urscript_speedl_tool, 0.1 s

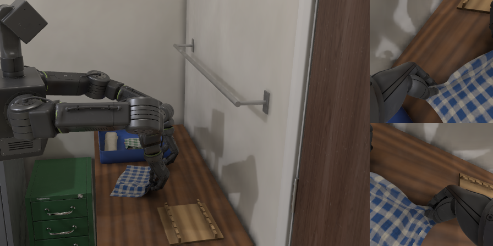R -100 739 1442, -44 87 20, 87 47 -12, 0, tips 13 33 104, 18 45 106, 4 44 105, -10 46 101, -23 43 91. L -73 740 1628, -48 87 -7, -87 -47 13, 0, tips 13 -32 105, 18 -44 106, 3 -43 105, -11 -39 101, -23 -44 92. Base. Camera 781, 1 33 94, 100 -2 0

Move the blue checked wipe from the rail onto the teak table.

speedl(in_tool([-0.002, 0.067, 0.004, 0.06, -0.02, -0.03]), a=5) # right
rq_move(255) # right
set_thumb([0.000, 0.000, 0.000]) # right
set_index([0.000, 0.000, 0.000]) # right
set_middle([0.000, 0.000, 0.000]) # right
set_ring([0.000, 0.000, 0.000]) # right
set_little([0.000, 0.000, 0.000]) # right
speedl(in_tool([-0.002, -0.066, 0.002, -0.04, -0.01, -0.01]), a=5) # left
rq_move(255) # left
set_thumb([-0.001, -0.010, -0.007]) # left
set_index([-0.002, 0.012, -0.010]) # left
set_middle([0.000, 0.000, 0.000]) # left
set_ring([0.000, 0.000, 0.000]) # left
set_little([0.000, 0.000, 0.000]) # left
set_base([0.000, 0.000, 0.00])
